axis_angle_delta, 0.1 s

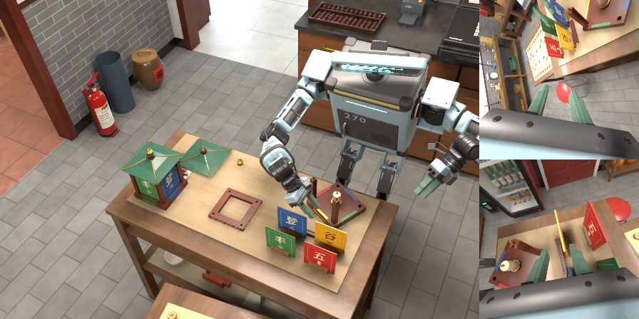R 602 -16 198, 1 64 -77, 100 -2 0, 40. L 483 315 350, 58 -41 -71, -57 41 -71, 40. Base. Camera 1603 400 1609, -56 -41 -72, -51 86 -9

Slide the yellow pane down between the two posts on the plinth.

right position: 0.9 1.1 -1.4; rotation: -0.03 -0.28 0.96 1.6
left position: 0.0 0.0 0.0
